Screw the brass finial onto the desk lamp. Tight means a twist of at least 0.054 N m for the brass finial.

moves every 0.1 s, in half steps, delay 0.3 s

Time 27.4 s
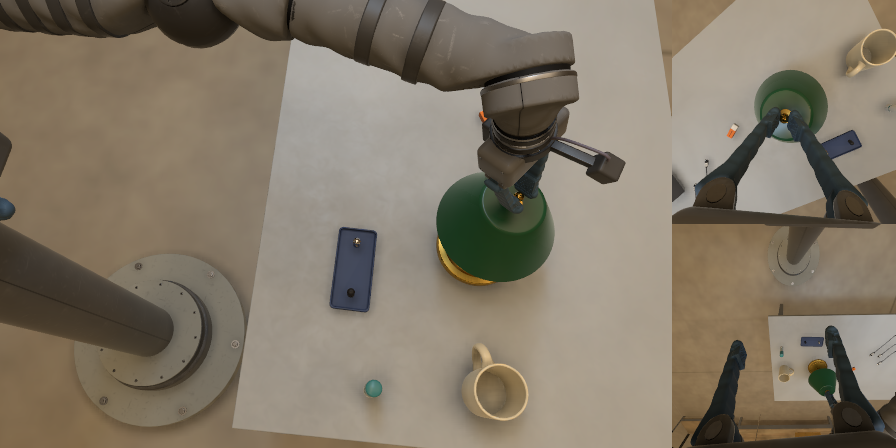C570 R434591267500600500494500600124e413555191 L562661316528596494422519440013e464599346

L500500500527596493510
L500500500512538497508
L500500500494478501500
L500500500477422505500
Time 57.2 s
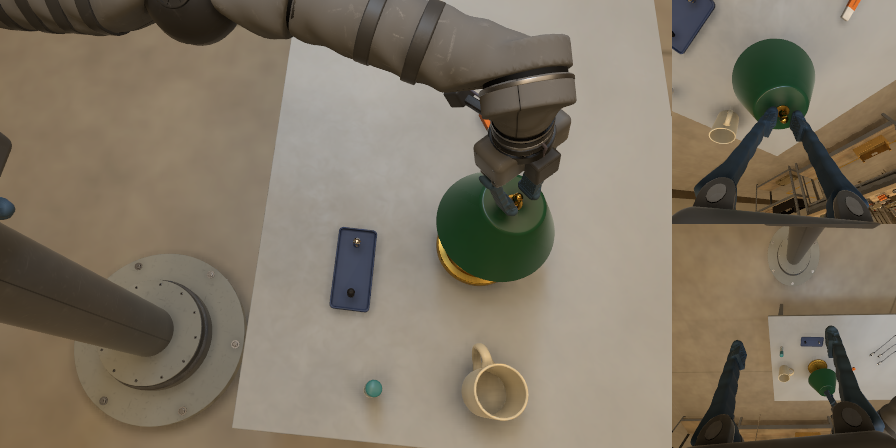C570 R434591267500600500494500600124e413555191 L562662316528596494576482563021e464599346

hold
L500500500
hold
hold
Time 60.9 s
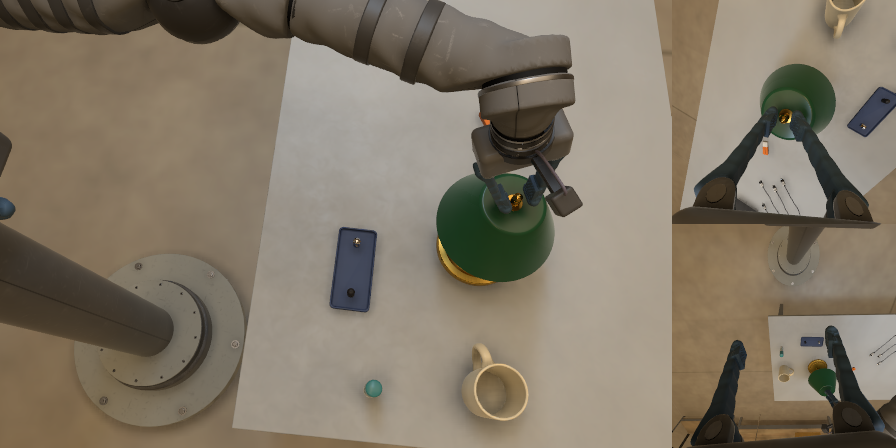C570 R434591267500600500494500600124e413555191 L562662316528596494407525472021e464599347

L500500500459360509500
L500500500459360509500
L500500502459360509500
L502498500459360509500
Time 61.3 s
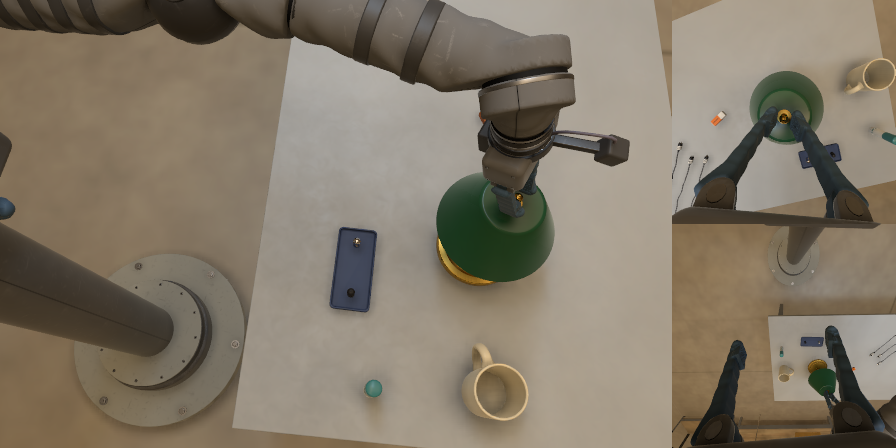C570 R434591267500600500494500600124e413555191 L562662316528596494448510415021e464599347

L500500500459360509500
L500500500459360509500
L500500500459360509500
L500500500458360511500
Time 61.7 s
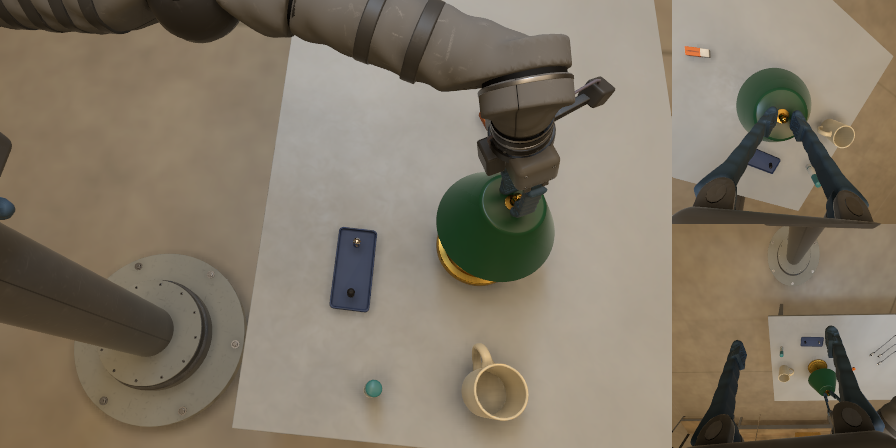C570 R434591267500600500494500600124e413555191 L562662316528596494534484407021e464599348

L500502500458360511500
L500502500458360511500
L500500500459360509500
L498500500459360509500e498490500
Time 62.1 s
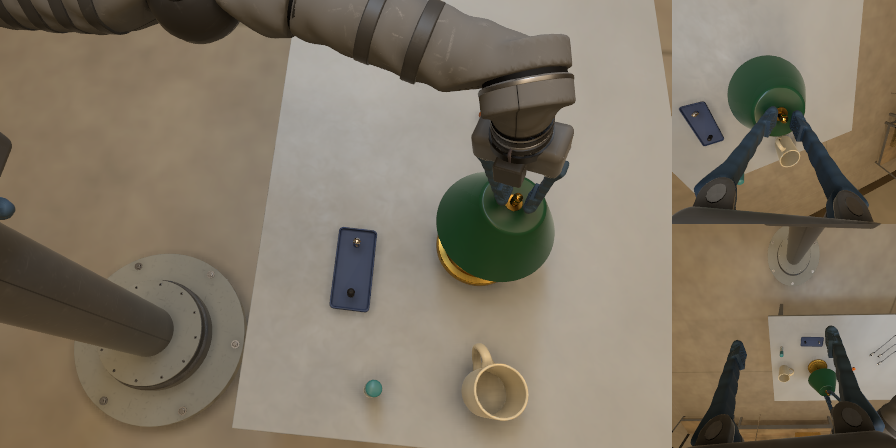C570 R434591267500600500494500600124e413555191 L562662316528596494589471465021e464599347

L500498500461364510500
L500498500465378508500
L500500500471400507500
L500502502481436504500
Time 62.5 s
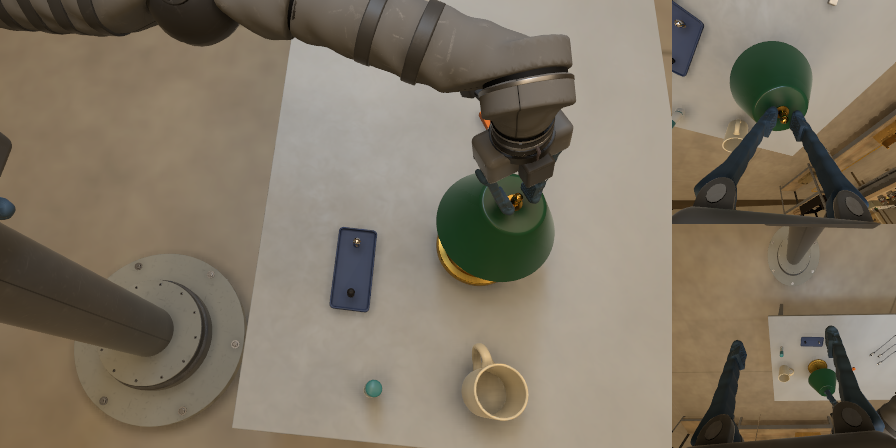C570 R434591267500600500494500600124e413555191 L562662316528596493590476537021e464599347

L500500502490468503500
hold
hold
hold
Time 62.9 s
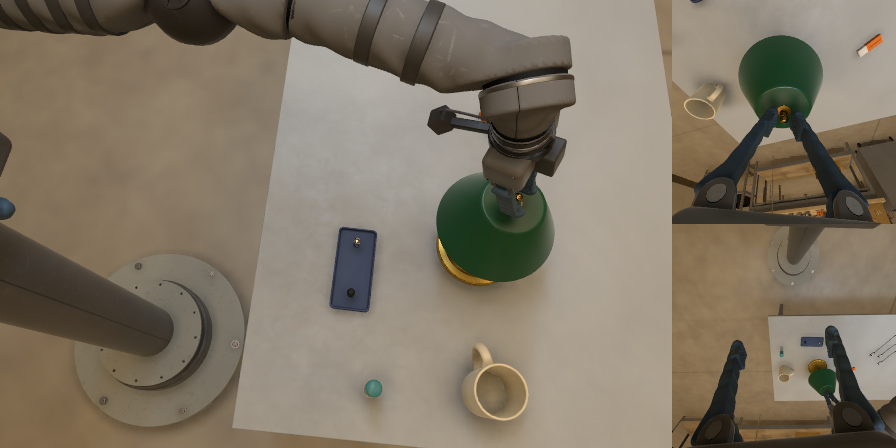C570 R434591267500600500494500600124e413555191 L562662316528596494551490586021e464599346

L500502500508526499489
L500502500517554496500
L500500500527590493500
L500500500533616492500
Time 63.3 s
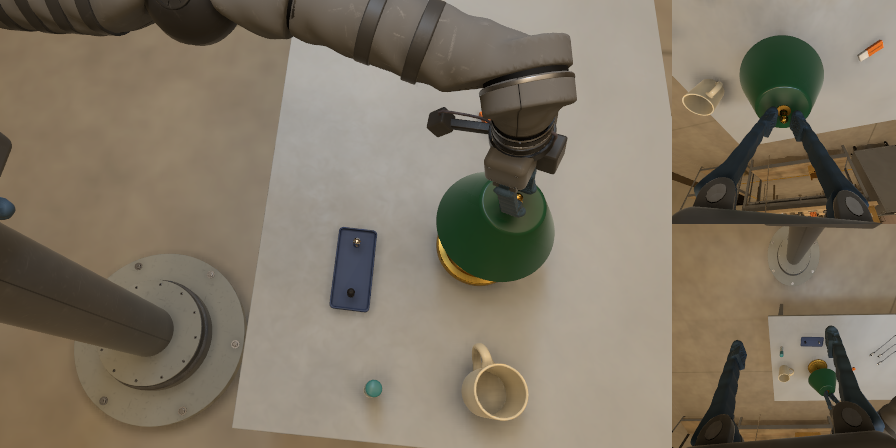C570 R434591267500600500494500600124e413555191 L562662316528596493549492587021e464599346

L500500500539632490500
L500500500541638491500
L500498500541640491500
L498498500539634490496
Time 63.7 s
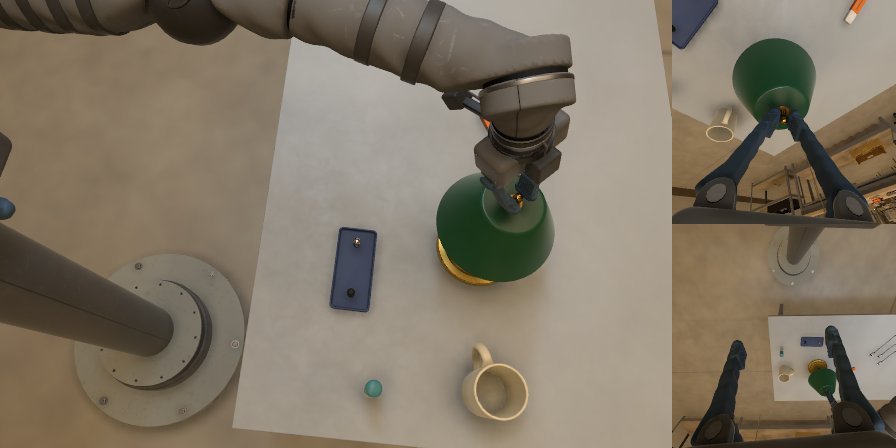C570 R434591267500600500494500600124e413555191 L562662316528596493584479550013e464599346

L498498498531610491500
L498498500523582495500
L498498500519560496500
L498498500515550496500
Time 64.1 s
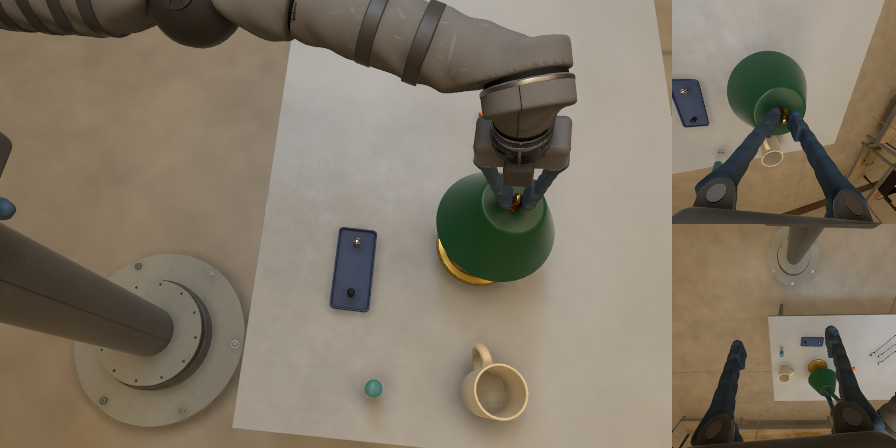C570 R434591267500600500494500600124e413555191 L562662316528596494592471472013e464599346

L498498500515546496500
L498498500514552498500
L498498500523576497500
L498498500531604493500
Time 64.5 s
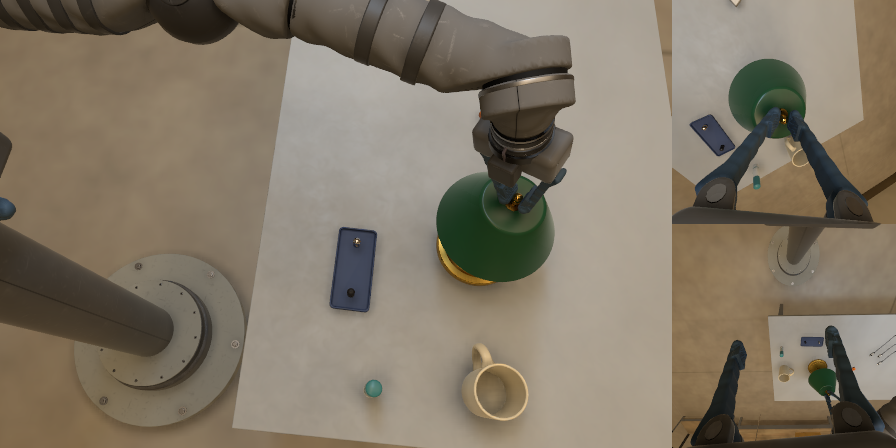C570 R434591267500600500494500600124e413555191 L562662316528596494576474441013e464599347

L498498500537626490500
L498498500539630490500
L500498500533610492500
L500498500525582495500
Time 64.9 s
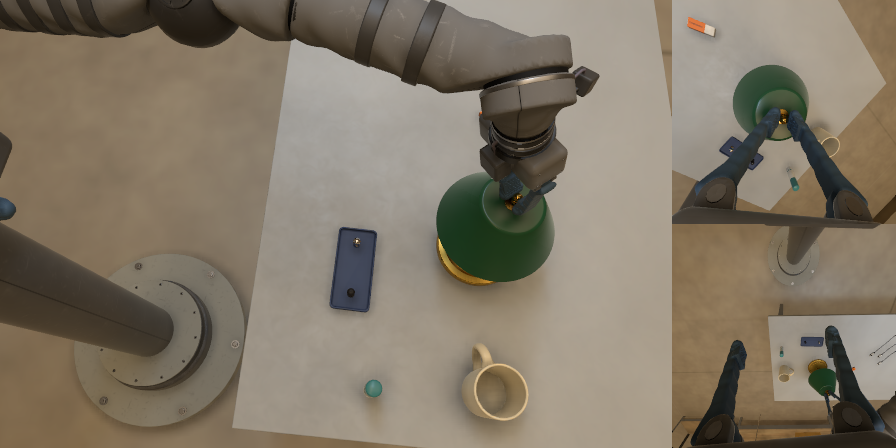C570 R434591267500600500494500600124e413555191 L562662316528596494538483409013e464599346

L500498500517560496500
L500498500514550498500
L500500500514548498500
L500500500515552496500
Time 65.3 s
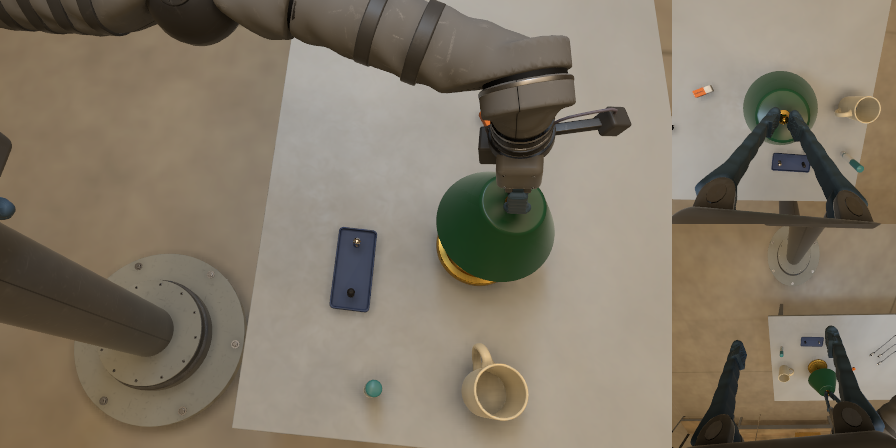C570 R434591267500600500494500600124e413555191 L562662316528596494479500402013e464599347

L500500500523576495500
L500500500529598493500
L500500500529596493500
L500500500523578495500
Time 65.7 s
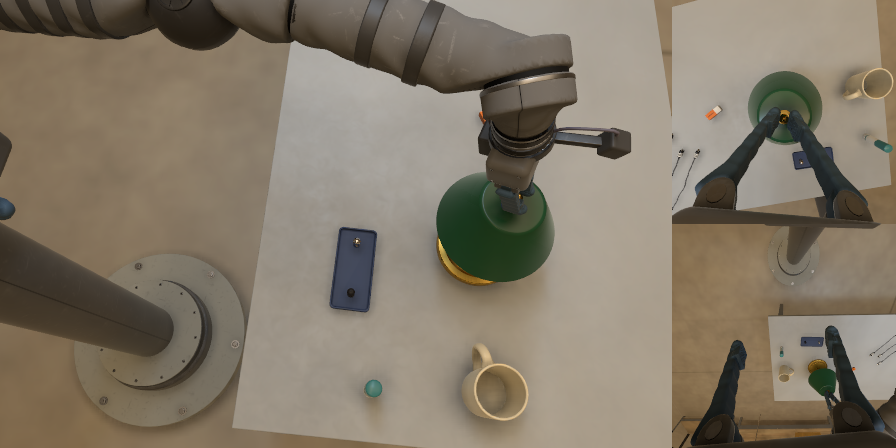C570 R434591267500600500494500600124e413555191 L562662316528596493452508413013e464600346

L500498500517560496500
L500498500515550496500
L498498500515546496500
L498498500515550496500
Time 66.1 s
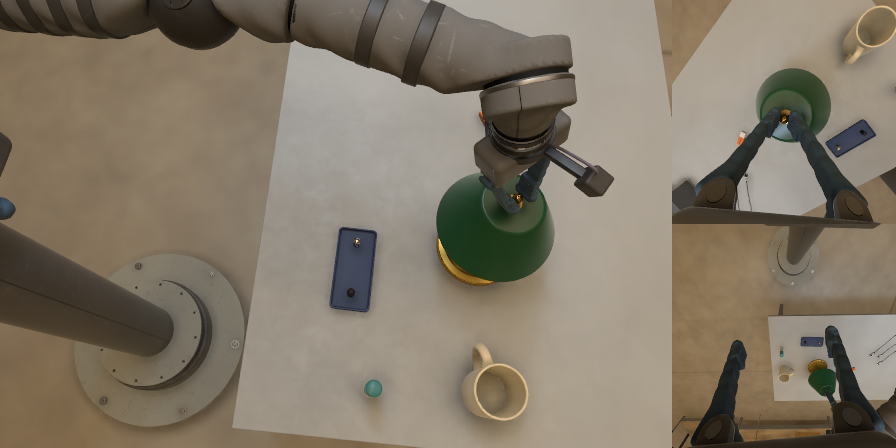C570 R434591267500600500494500600124e413555191 L562662316528596494416521449013e464600346

L498500500523576495500
L498500500529602493500
L498500500531608493500
L498500500527594495510
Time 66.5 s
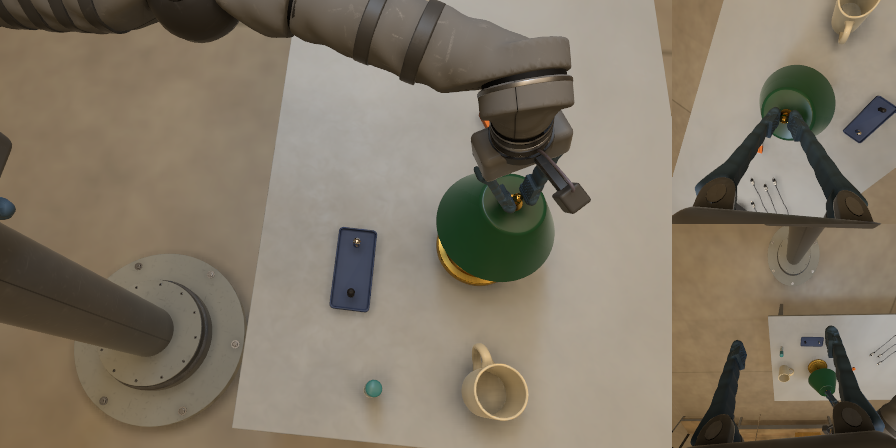C570 R434591267500600500494500600124e413555191 L562662316529596494406527477013e464599347

L500500500516554498508
L500500500506516501500
L500500500498488502500
L500500500494476501500
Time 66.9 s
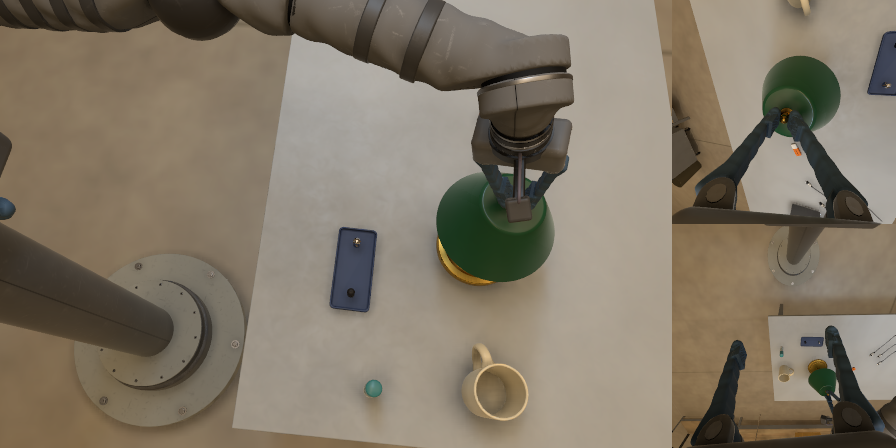C570 R434591267500600500494500600124e413555191 L562662316528596493411529535013e464599348

L498500500492472501500
L500498500490466501500
L500500500481438504500
L500500500471404507500
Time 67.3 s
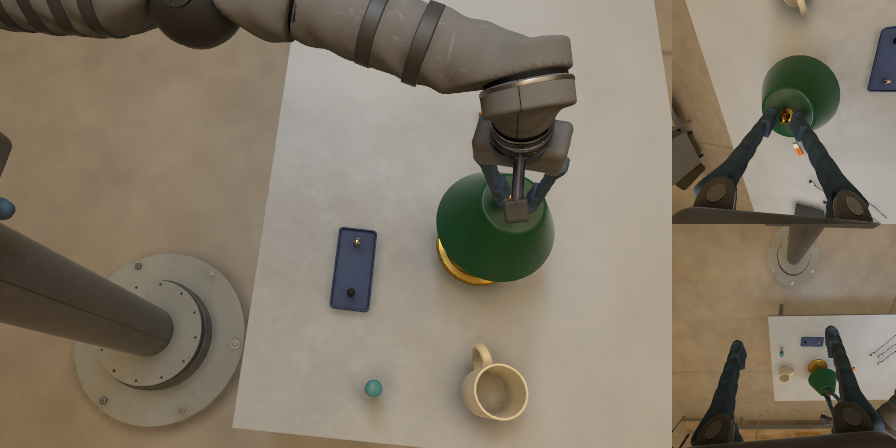C570 R434591267500600500494500600124e413555191 L562662316528596494409529531021e464600346

L500500500463376510500
L500500500461364510500
L500500500459362509500
L500500500459360509500
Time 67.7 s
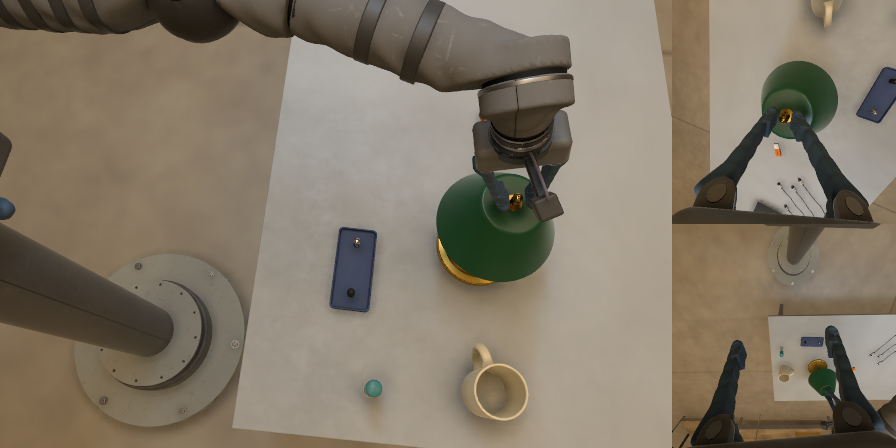C570 R434591267500600500494500600124e413555191 L562662316528596493404528491021e464599348

L502500500459360509500
L500500500459360509500
L500500498459360509500
L500500500459360509500
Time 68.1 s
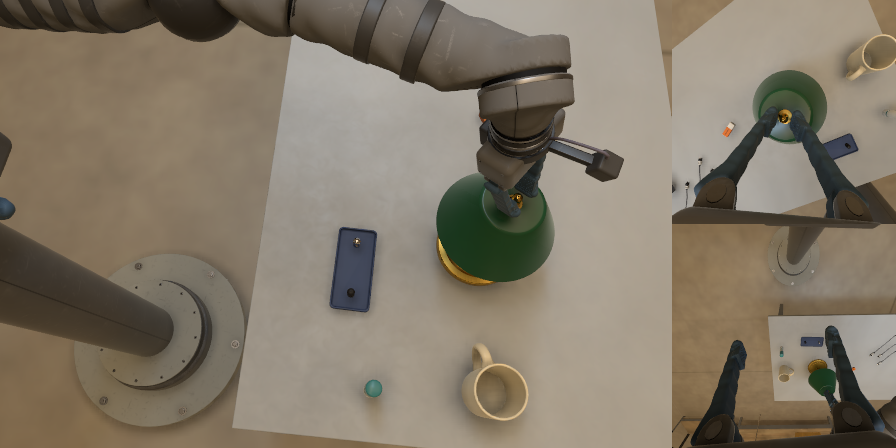C570 R434591267500600500494500600124e413555191 L562662316528596493440512421021e464599348

L500500500458360511500
L500500500458360511500
L500500500458360511500
L500500500461360510500
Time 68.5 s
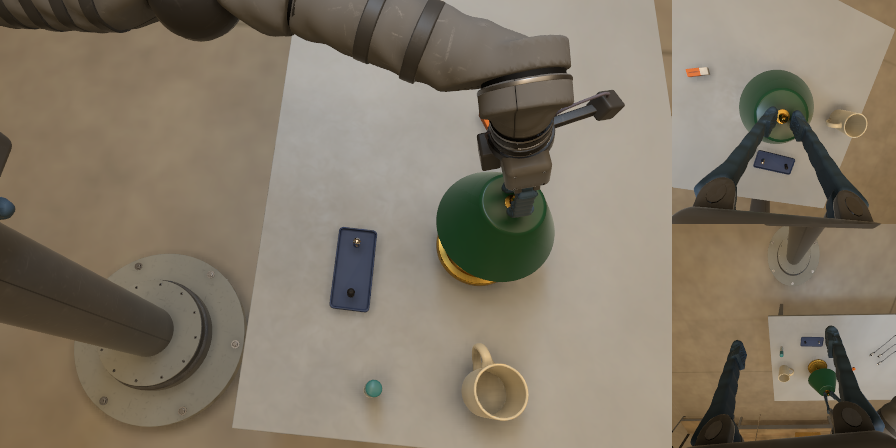C570 R434591267500600500494500600124e413555191 L562662316529596493515489402021e464599348

L500500500461360510500
L500500500461366510500
L500500500467390508500
L500500500475418505500
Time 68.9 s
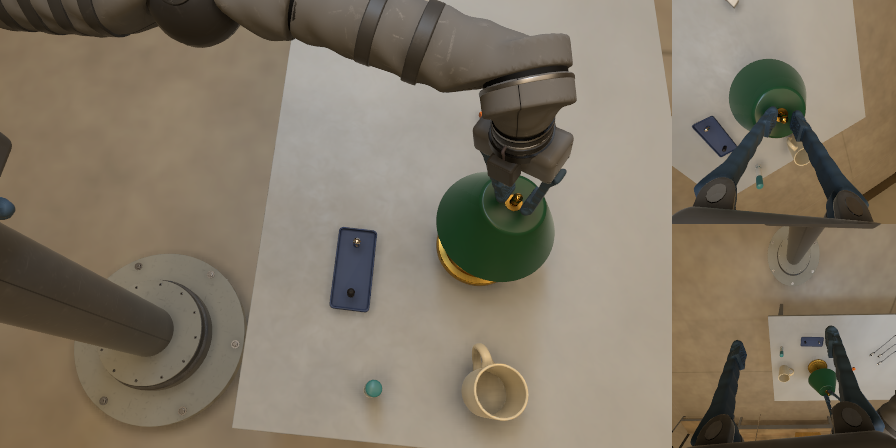C570 R434591267500600500494500600124e413555191 L562662316528596494580473447021e464600347

L498500500483440504500
L498500500485450504500
L500500502486454502500
L500500500485448504500
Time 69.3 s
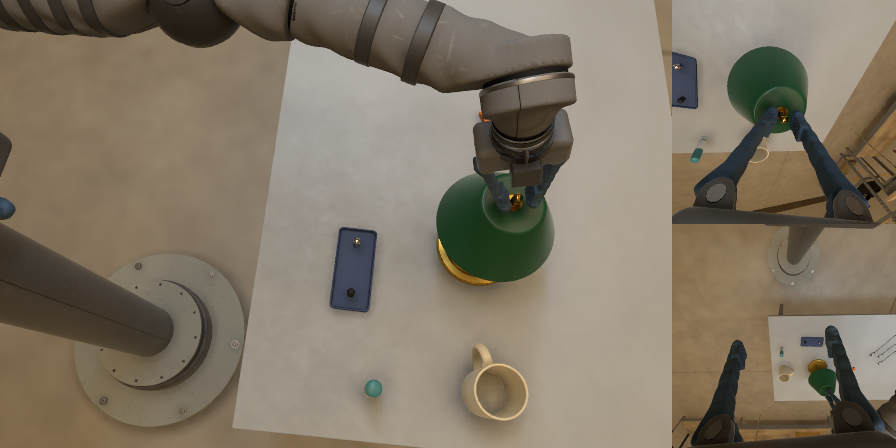C570 R434591267500600500494500600124e413555191 L562662316528596493596472503021e464600347

L500500500477424505500e499494494
L500500500471398507500
L500500500469392507500
L500500500471406507500
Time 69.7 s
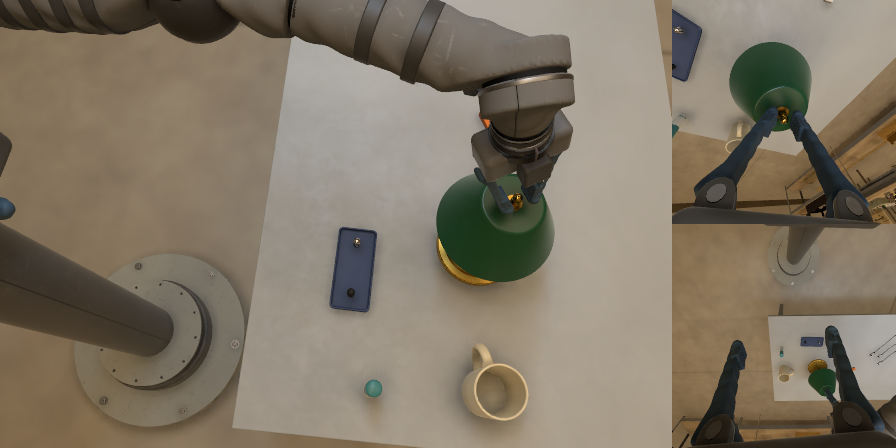C570 R434591267500600500494500600124e413555191 L562662316528596494590476537021e464599348

L500500500481438504500
L500500500490468503500
hold
L500500500
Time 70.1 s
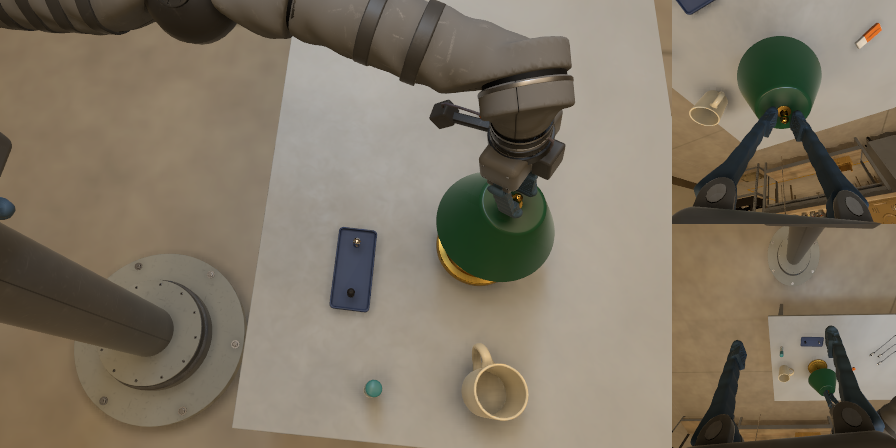C570 R434591267500600500494500600124e413555191 L562662316528596494556489582021e464598347

hold
hold
L500500500508526499489
L500500500517554496500
L500500500527590493500
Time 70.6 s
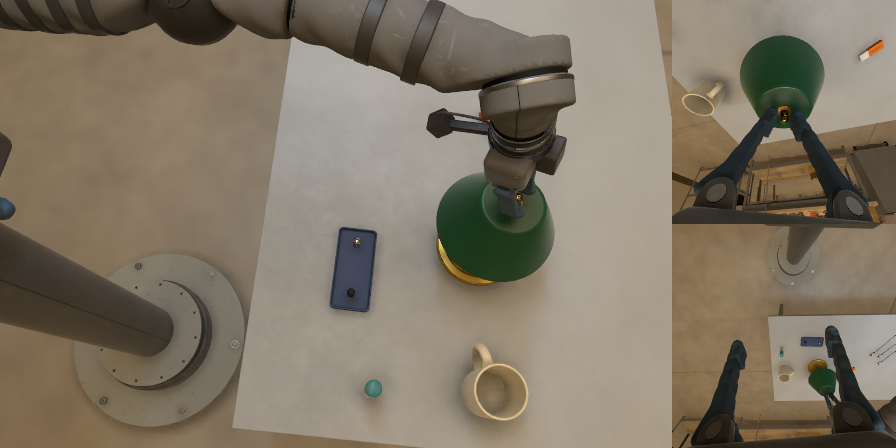C570 R434591267500600500494500600124e413555191 L562662316528596493549492587021e464599346

L500500502533616492500
L500500500539632490500
L500500500539632490500
L500500498533610492496
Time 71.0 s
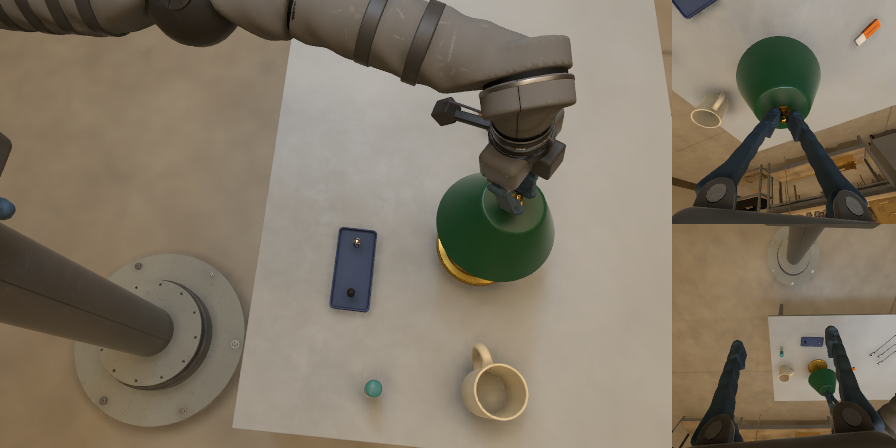C570 R434591267500600500494500600124e413555191 L562662316528596494568485572013e464599346

L500500498525582495500
L500500498519560496500
L498500498515550496500
L498500500513548495500
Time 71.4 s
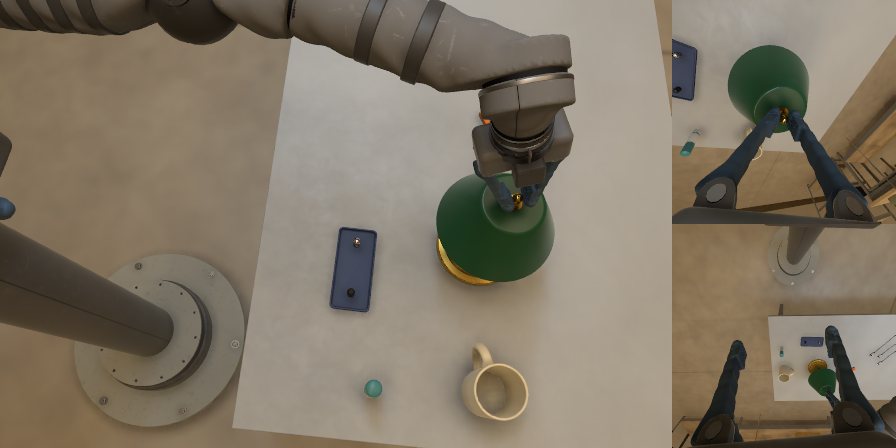C570 R434591267500600500494500600124e413555191 L562662316528596494596472505013e464599347

L498500500515552496500
L498500500523576495500
L498500498529598493500
L498500498529596495500
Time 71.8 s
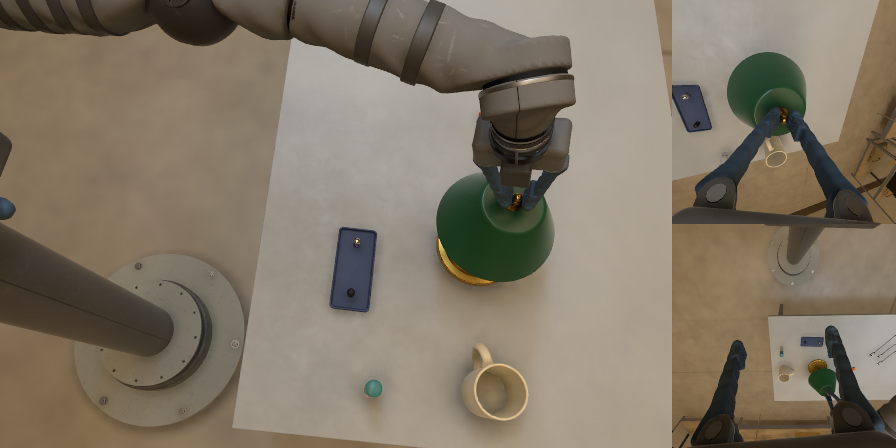C570 R434591267500600500494500600124e413555191 L562662316528596494591471472013e464599347

L498500498523578497500
L498500500517560496500
L500500500515550496500
L500500500515546496500
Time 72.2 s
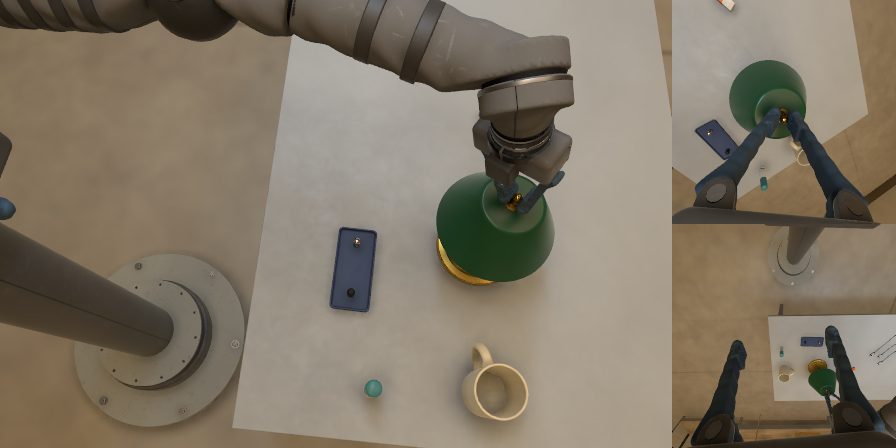C570 R434591267500600500494500600124e413555191 L562662316528596494566476429013e464599347

L500500500514550498500
L500500500523576495500
L500500500531604493500
L500500500537626490500
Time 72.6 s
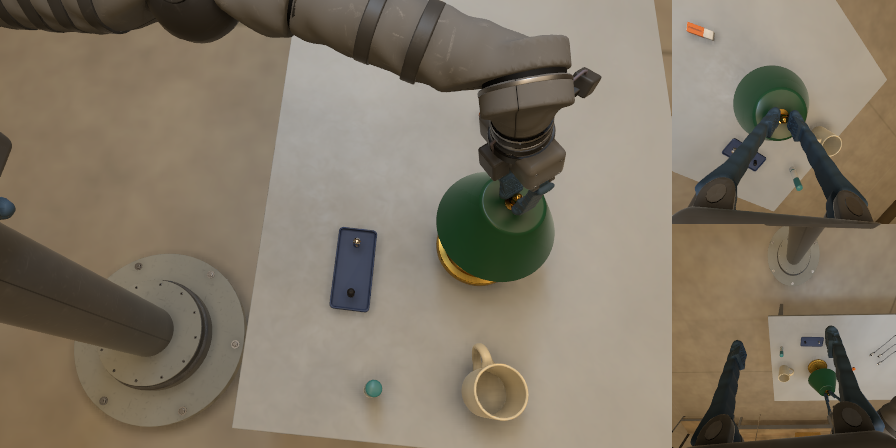C570 R434591267500600500494500600124e413555191 L562662316528596494540482410013e464599347

L500500500539636490500
L500500500541640491500
L500500500539636490500
L500500500533610492500
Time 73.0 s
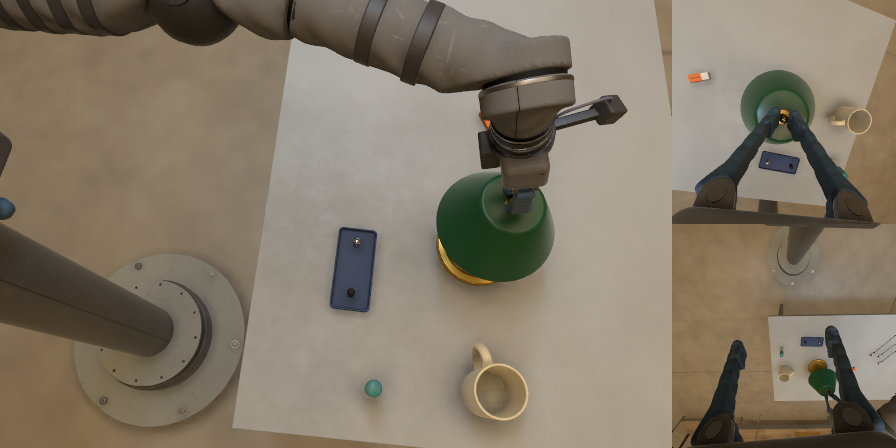C570 R434591267500600500494500600124e413555191 L562662316528596494490497401013e464599347

L500500500525582495500
L500500500519560496500
L500500500496488502500
hold
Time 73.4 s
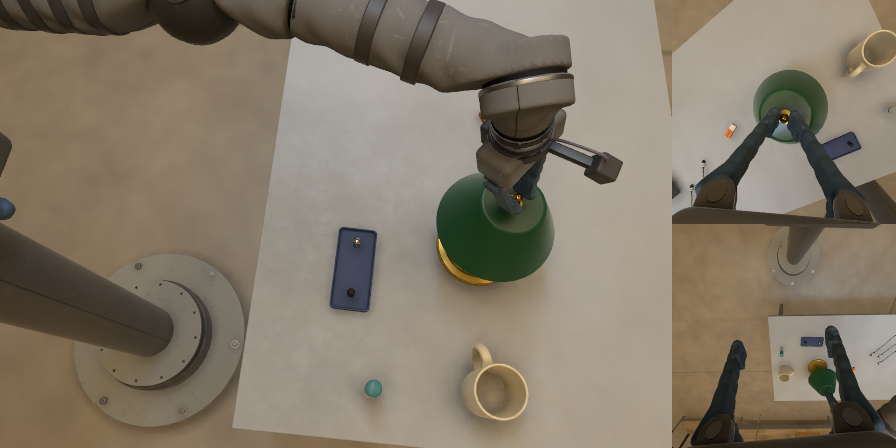C570 R434591267500600500494500600124e413555191 L562662316528596493425518436013e464599347

hold
hold
L500500500500498500500
L500500500500500500510
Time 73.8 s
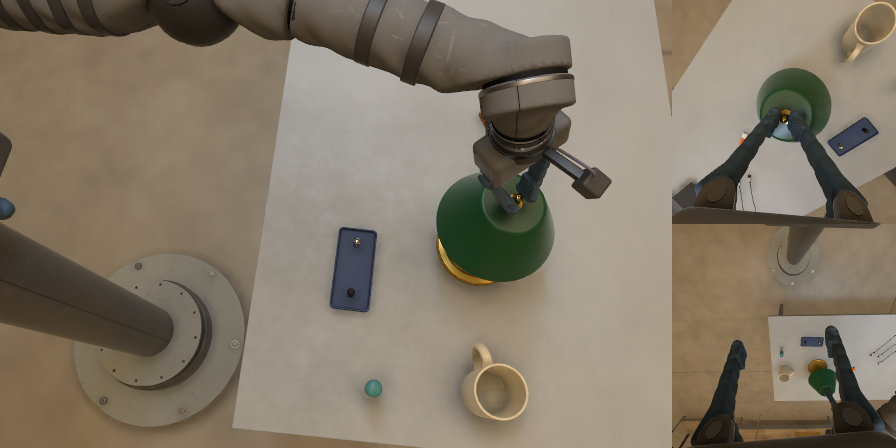C570 R434591267500600500494500600124e413555191 L562662316528596494419520445013e464599347

L500500500500500500508
hold
hold
hold
hold
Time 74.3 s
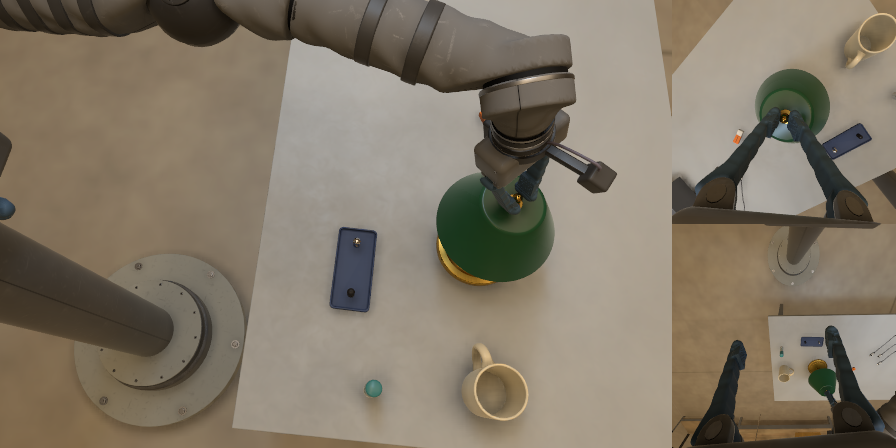C570 R434591267500600500494500600124e413555191 L562662316528596493422519441013e464599347

L500500500
L500500500500498500500
L500502500498492500500
L500502500494476501500
L500500500488456503500
L500500500479430504500
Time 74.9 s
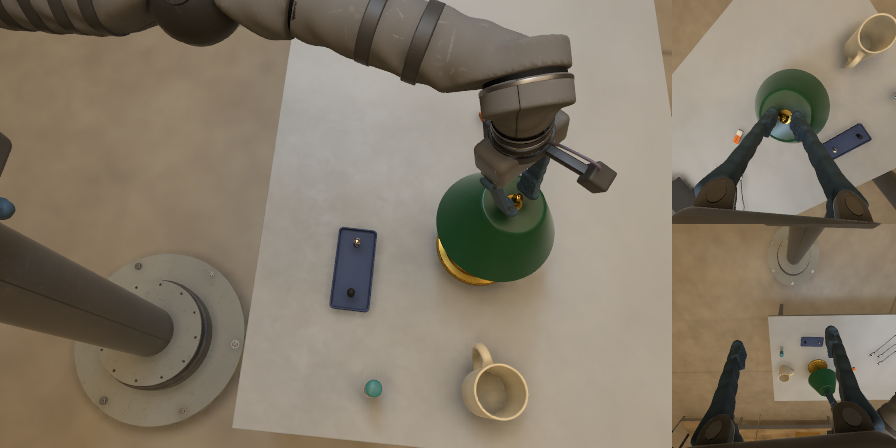C570 R434591267500600500494500600124e413555191 L562662316528596493422519441021e464599347

L500500500473410505500
L500500500469396507500
L500500500469396509500
L500500500473408507500
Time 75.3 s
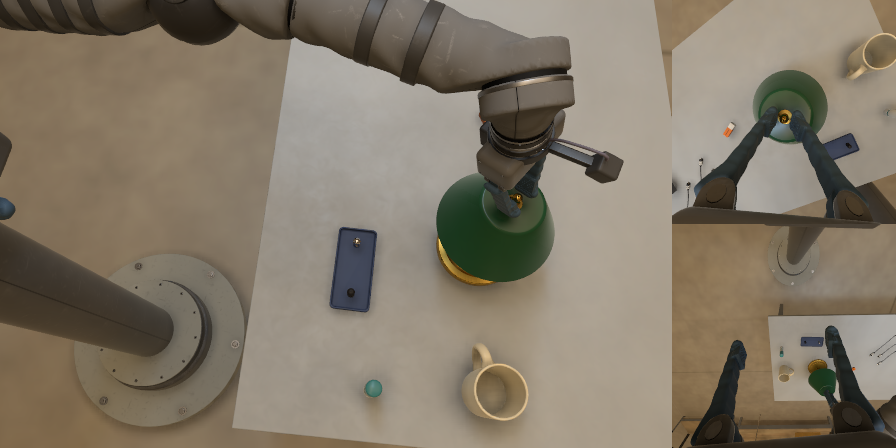C570 R434591267500600500494500600124e413555191 L562662316528596494436514425021e464599347

L500502500479428506500
L500502500488456503500
hold
L500502500
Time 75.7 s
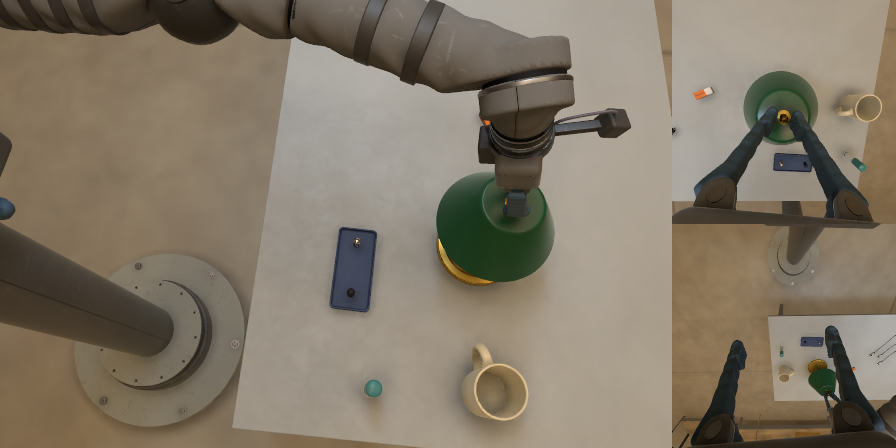C570 R434591267500600500494500600124e413555191 L562662316528596494487497401021e464599347

hold
hold
L500502500500500500479
hold
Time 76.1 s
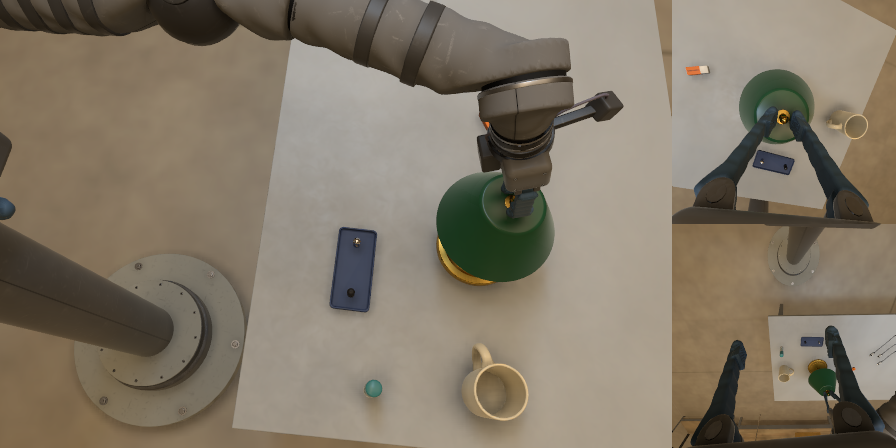C570 R434591267500600500494500600124e413555191 L562663316528596494506492401021e464599347

hold
hold
hold
hold
L500500500500504500500
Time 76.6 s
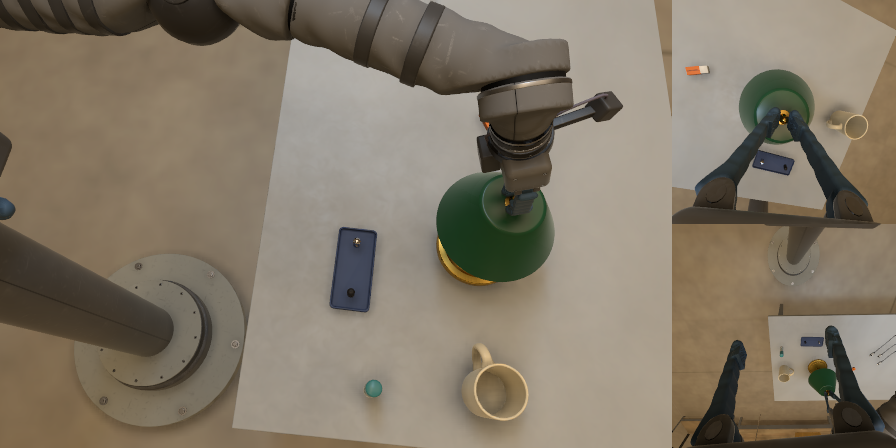C570 R434591267500600500494500600124e413555191 L562663316528596494506492401012e464600347

L500500500504518498500
L500500500510534497500
L500500500514548498500
L500500500517554496500
L500500500517554496500
L500494500515550496500
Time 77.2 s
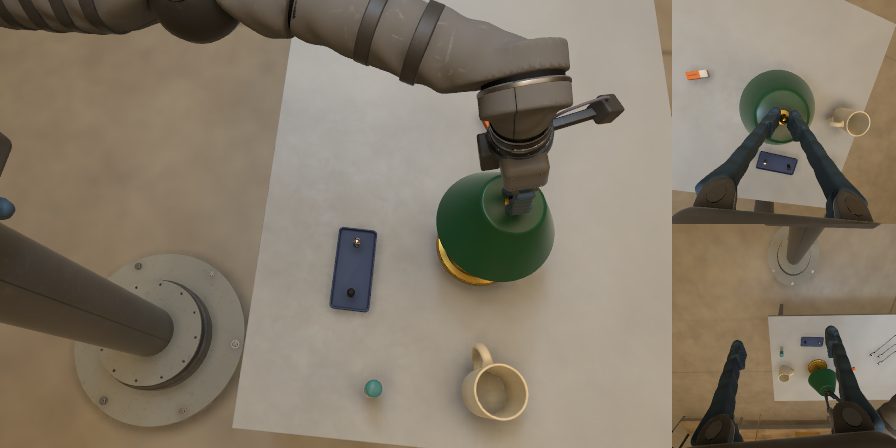C570 R434591267500600500494500600124e413555191 L562663316528596493499494400012e464599348

L500494500512542497500
L500494500510534497500
L500494500508526497500
L500494500506520497500
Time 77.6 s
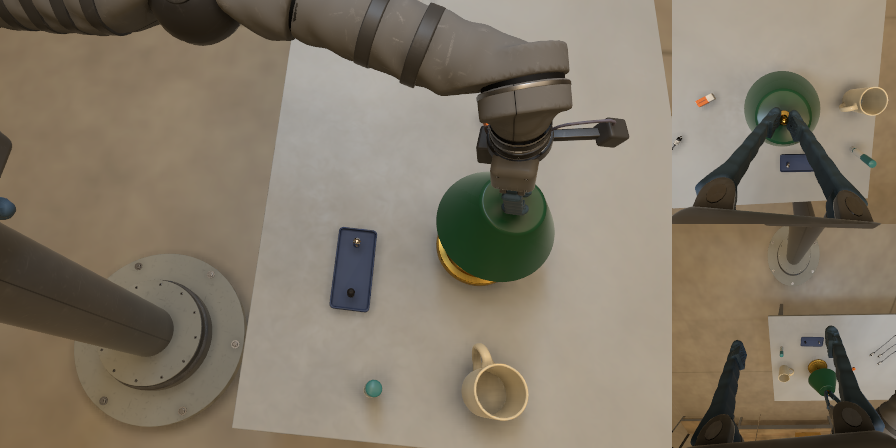C570 R434591267500600500494500600124e413555191 L562663316528596494469503405011e464600347

hold
hold
hold
L500494500
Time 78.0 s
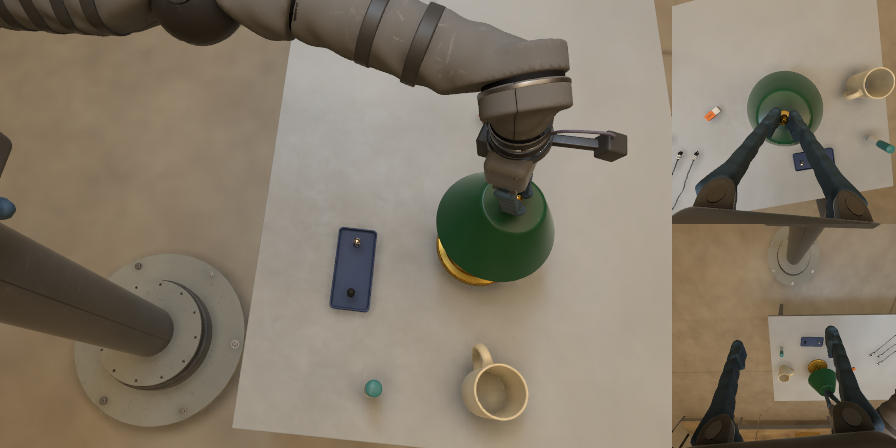C570 R434591267500600500494500600124e413555191 L562663316528596493454507412011e464600348

hold
L500494500502500500513
hold
hold
hold
